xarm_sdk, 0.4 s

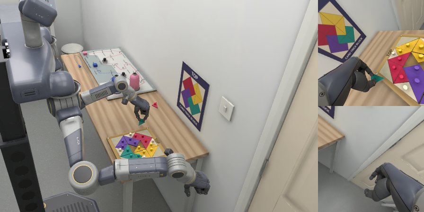R 476 -559 143, 0 0 -100, 100 0 0, 18, tips 15 24 125, 15 70 126, 7 43 74, -10 40 66, -22 39 60. L 508 10 78, 1 0 -100, -90 44 0, 1, tips 15 -35 124, 16 -58 125, 7 -45 67, -10 -41 59, -21 -41 53. Base. Camera -54 -1153 1094, 40 71 -58, 89 -44 8
right.set_servo_cartesian([475.9, -559.5, 143.3, -179.8, 0.0, 90.0])
right.set_gripper_position(158)
right.move_thumb(14.8, 23.7, 124.6)
right.move_index(14.8, 69.9, 125.6)
right.move_middle(6.7, 43.2, 74.4)
right.move_ring(-10.1, 40.3, 65.8)
right.move_little(-21.7, 39.1, 59.8)
left.set_servo_cartesian([507.7, 10.4, 78.1, -179.8, 0.3, -115.9])
left.set_gripper_position(12)
left.move_thumb(14.7, -35.1, 124.2)
left.move_index(16.0, -58.1, 125.2)
left.move_middle(6.6, -44.6, 66.5)
left.move_ring(-10.2, -41.0, 58.9)
left.move_little(-21.4, -41.1, 53.2)
base.move(0.0, 0.0, 0.0)

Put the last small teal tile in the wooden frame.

right.set_servo_cartesian([476.0, -559.5, 143.4, -179.8, 0.0, 90.0])
right.set_gripper_position(157)
right.move_thumb(14.9, 23.7, 124.6)
right.move_index(14.7, 69.7, 125.6)
right.move_middle(6.6, 43.1, 74.5)
right.move_ring(-10.1, 40.3, 65.4)
right.move_little(-21.1, 38.9, 59.1)
left.set_servo_cartesian([450.7, -67.0, 76.4, -179.9, -0.3, -101.0])
left.set_gripper_position(0)
left.move_thumb(15.8, -39.2, 123.0)
left.move_index(16.6, -53.8, 124.0)
left.move_middle(6.6, -44.6, 66.3)
left.move_ring(-10.5, -41.2, 58.8)
left.move_little(-20.9, -41.1, 53.0)
base.move(-0.2, 0.2, 0.0)
